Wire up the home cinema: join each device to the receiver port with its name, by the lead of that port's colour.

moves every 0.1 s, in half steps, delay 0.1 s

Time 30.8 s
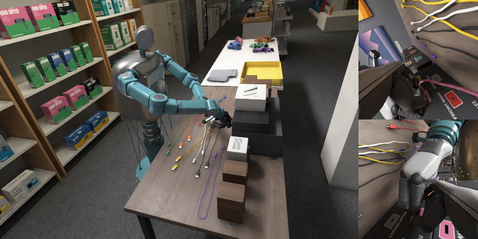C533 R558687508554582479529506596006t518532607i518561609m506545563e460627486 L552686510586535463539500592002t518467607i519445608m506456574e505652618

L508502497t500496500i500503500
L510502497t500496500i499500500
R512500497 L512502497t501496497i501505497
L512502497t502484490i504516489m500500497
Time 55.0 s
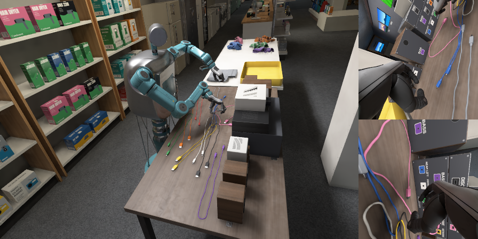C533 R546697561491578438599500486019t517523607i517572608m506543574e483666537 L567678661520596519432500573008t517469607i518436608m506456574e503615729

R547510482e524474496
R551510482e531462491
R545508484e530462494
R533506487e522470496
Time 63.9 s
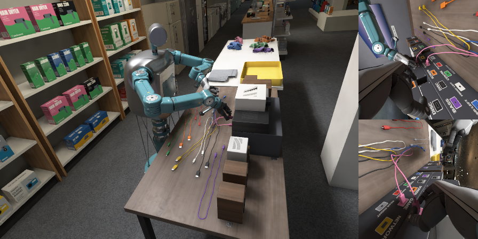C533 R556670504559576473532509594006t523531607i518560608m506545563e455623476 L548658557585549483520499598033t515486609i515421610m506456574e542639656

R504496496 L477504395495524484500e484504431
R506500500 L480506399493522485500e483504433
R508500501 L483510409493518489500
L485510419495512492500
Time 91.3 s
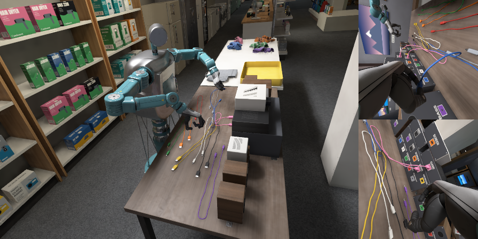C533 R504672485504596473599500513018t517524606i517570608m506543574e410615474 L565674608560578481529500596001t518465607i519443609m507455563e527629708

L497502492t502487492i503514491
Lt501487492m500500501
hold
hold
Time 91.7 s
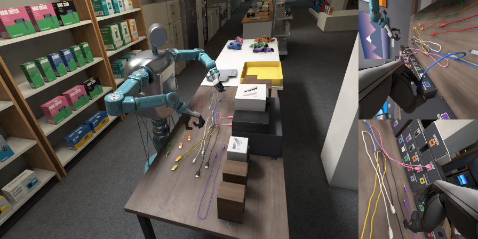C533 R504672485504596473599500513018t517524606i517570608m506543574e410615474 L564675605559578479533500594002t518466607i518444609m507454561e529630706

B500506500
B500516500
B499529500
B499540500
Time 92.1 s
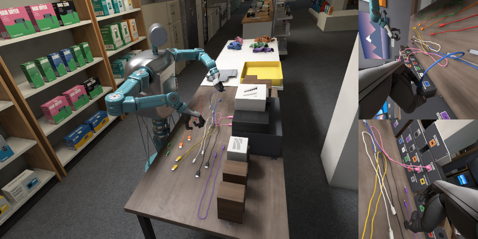C533 R505672487504596473599500513018t517524606i517570608m506543574e411615477 L565675607559578479533500594002t518466607i518444609m507454562e530630709

B500548500
B500555500
B500561500
B500564500
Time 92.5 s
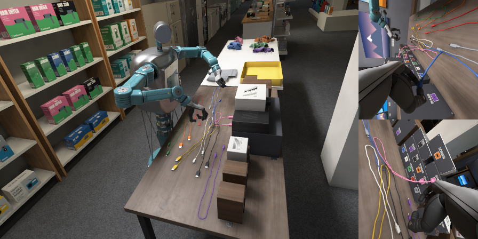C533 R512672507504596473599500513018t517524606i517570608m506543574e417615496 L572675627559578479533500594002t518466607i518444609m507454562e537630728

B499564500
B499562500
B500558499
B500553499
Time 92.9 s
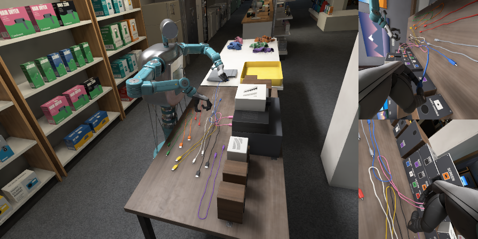C533 R521672534504596473599500513018t517524606i517570608m506543574e427615523 L581675654559578479533500594002t518466607i518444609m507454562e546630755

B500546500
B500536500
B500525500
B500513500
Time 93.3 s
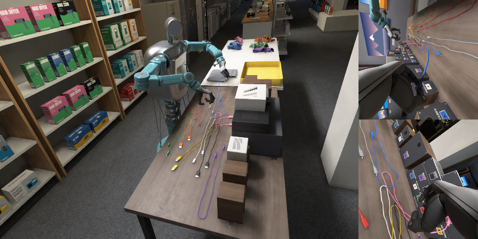C533 R528672554504596472599500513018t517524606i517570608m506543574e434615543 L588675674559578479533500594002t518466607i518444609m507454562e553630774

hold
hold
hold
hold
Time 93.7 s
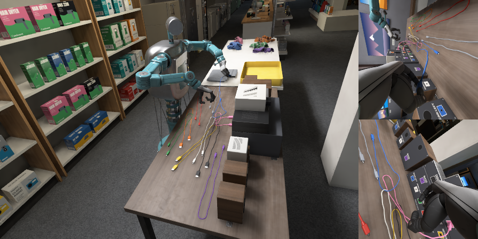C533 R529672556504596473599500513018t517524606i517570608m506543574e435615546 L589675676559578479533500594002t518466607i518444609m507454562e554630777

hold
hold
hold
hold
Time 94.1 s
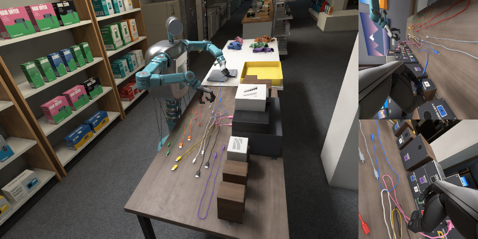C533 R529672556504596473599500513018t517524606i517570608m506543574e435615546 L589675676559578479533500594002t518466607i518444609m507454562e554630777

hold
hold
hold
hold
L514520497
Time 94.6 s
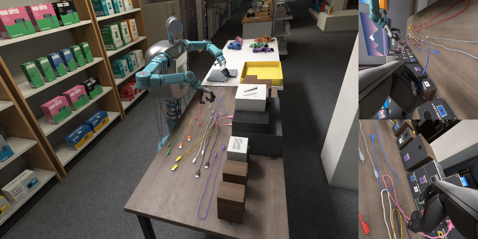C533 R529672556504596473599500513018t517524606i517570608m506543574e435615546 L589675676559578479533500594002t518466607i518444609m507454562e554630777

L527542492
L541560489
L547568488500498500500
L541560491t501485492i503515489
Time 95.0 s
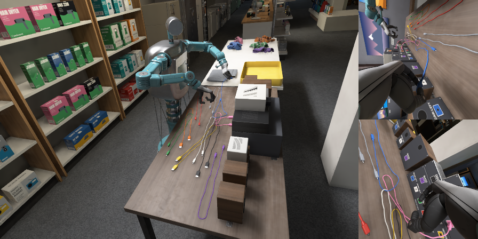C533 R529672556504596473599500513018t517524606i517570608m506543574e435615546 L595682675559578479533500594002t518466607i518444609m507454562e556633774

L530546494t501482490i504518487
L516524497t502480487i505520484
Lt502483490i503517487
L500500500t502487493i503514490
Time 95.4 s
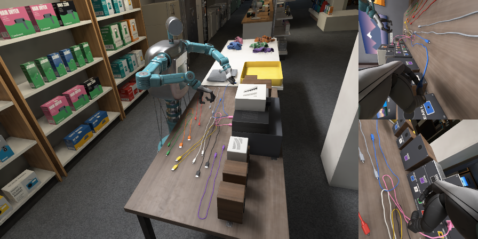C533 R529672556504596473599500513018t517524606i517570608m506543574e435615546 L601692673559578479533500595002t517466607i519444609m507454562e557637770

hold
hold
hold
hold
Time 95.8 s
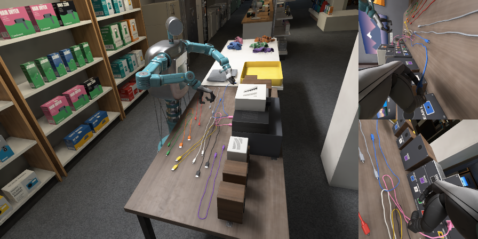C533 R529672556504596473599500513018t517524606i517570608m506543574e435615546 L601692673559578479533500595002t518466607i518444609m507454562e557637769

L514506501500502500500
L526516500500504502500
L536522499502506504500
L538524499502506504500
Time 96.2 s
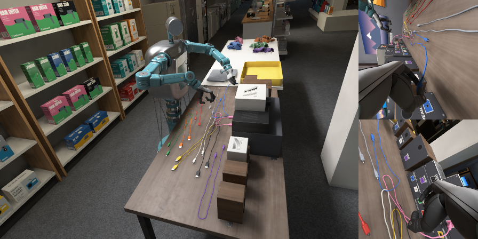C533 R529672556504596473599500513018t517524606i517570608m506543574e435615546 L604694673558578479534500594002t518466607i518444609m507454562e558636768

L534524499500506502500
L530526500500506502500
L524526498
L516524495502502502500
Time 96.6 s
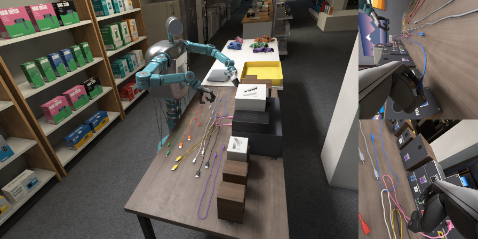C533 R529672556504596473599500513018t517524606i517570608m506543574e435615546 L612699673556580477538500592002t518466607i518444609m507454562e560638763

L514514495
L514506495
L512502497
L510502497
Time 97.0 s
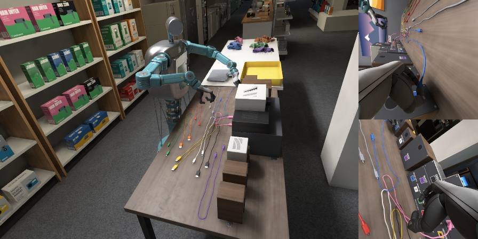C533 R529672556504596473599500513018t517524606i517570608m506543574e435615546 L615703672555581477539500592002t518466607i518444609m507454562e561641759

L510500497
L510500495
L510500497t501484491i504516488
L508500497t500481489i504518486
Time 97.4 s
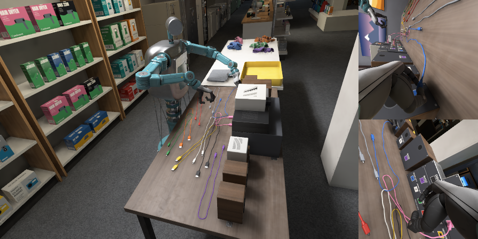C533 R529672556504596473599500513018t517524606i517570608m506543574e435615546 L616703671554581477539500592002t519466607i519444608m507454562e561641758

Lt501478486i505520484
Lt501475484i505522482
Lt502473481i506524479
Lt502472480i506525478
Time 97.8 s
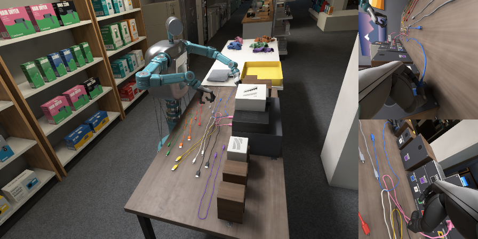C533 R529672556504596473599500513018t517524606i517570608m506543574e435615546 L617703671555581477539500592002t519466607i519444608m507454562e562642757

hold
hold
hold
hold
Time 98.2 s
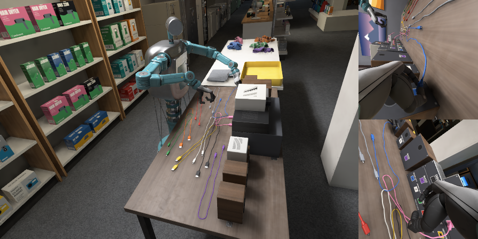C533 R529672556504596473599500513018t517524606i517570608m506543574e435615546 L617703671555581477539500592002t519466607i519444608m507454562e562642757

hold
L502498498
L504498496
L506498496
L510498495
L511500493
L513500493
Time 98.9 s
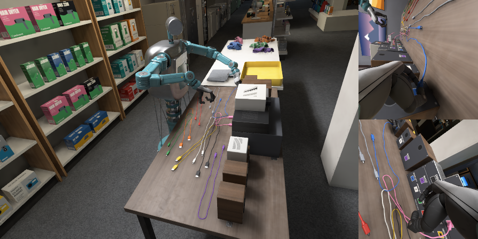C533 R529672556504596473599500513018t517524606i517570608m506543574e435615546 L617703671554581477539500592002t519466607i519444608m507454562e562642757

L515500493
L517500493
L517502493
L517502491t502472478i506525479
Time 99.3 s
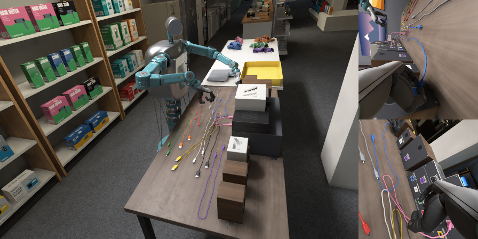C533 R529672556504596472599500513018t517524606i517570608m506543574e435615546 L618703671554581477539500592002t519466607i519444608m507454562e562642756

hold
hold
L511502493e505496494
L506502496e502494500
L500502498
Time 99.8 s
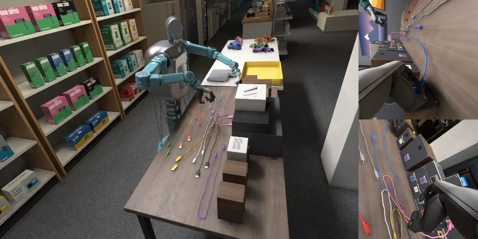C533 R529672557504596472599500513018t517524606i517570608m506543574e435615546 L618703671554581477539500592002t520466607i519444608m507454562e562642756

L494502500
hold
L494502498500500502500
hold
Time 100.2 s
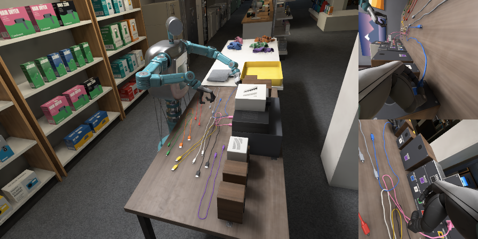C533 R529672556504596473599500513018t517524606i517570608m506543574e435615546 L618703671555580477539500592002t520466607i519444608m507454562e562641757

hold
Lt501484491i503515491
Lt500501500i500501500
Li500499500
L494502500t500502500i500498500
Lt501502499i500497499
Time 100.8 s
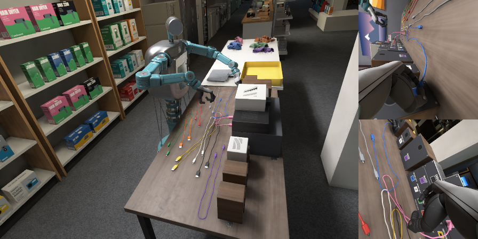C533 R529672556504596473599500513018t517524606i517570608m506543574e435615546 L618703671554581477539500592004t519467608i518443609m507454562e562641757

L496498500t501503499i500497499
L486480505t500507500i499492500m500501504
L475464510500496500500t498506500i499493500m500501506
L469462517500484500500t498502500m500500506
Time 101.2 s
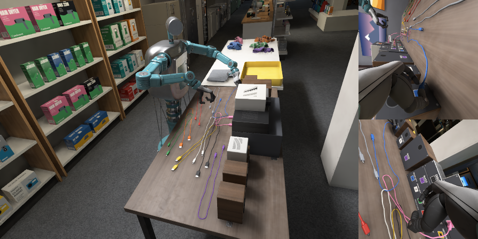C533 R529672556504596473599500513018t517524606i517570608m506543574e435615546 L615701672554581477538500592012t520473607i518437608m507455564e562640759

L467468517500472500500m500500506e489480539
L469472517500462500500m500501505e481504536
L472476520500456500500t500499500m500501504
L474480524500450498500m500501503
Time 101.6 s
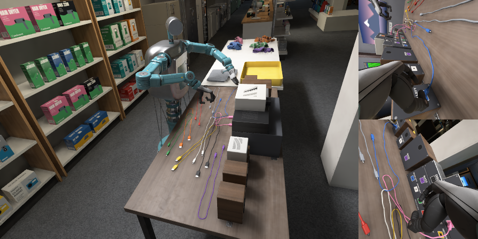C533 R529672556504596473599500513018t517524606i517570608m506543574e435615546 L608694676558581490517500598013t518473607i518434608m507456572e559636767

L474488528500444498500
L477494532500440498500
L477496532500440496500
L475500532500440496500
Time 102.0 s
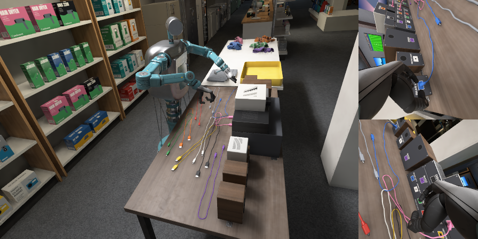C533 R529672556504596473599500513018t517524606i517570608m506543574e435615546 L603692683558580514477500597013t518473607i517434608m507457574e554644770

L475504532500440498500
L475506532502440498500
L475508532504440498500
L473514532504442500500e499532458
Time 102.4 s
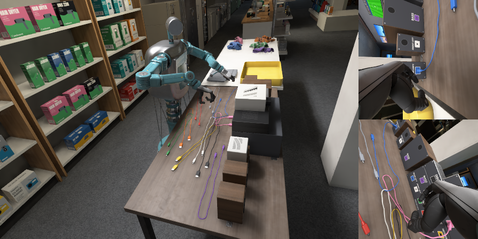C533 R529672556504596473599500513018t517524606i517570608m506543574e435615546 L597692691548579538437501578013t518473607i517434608m507457574e552652765

L471518535502442500500
L469518537502446500500
L471520535504454500500
L478516528504466500500
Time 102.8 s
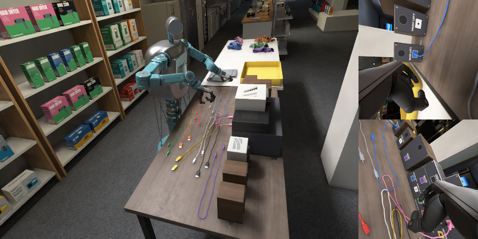C533 R529672556504596473599500513018t517524606i517570608m506543574e435614546 L590696699529578555412500547013t518473607i517434608m507457574e551659758

L487510515
hold
L500500500500500500500
hold
B500498500
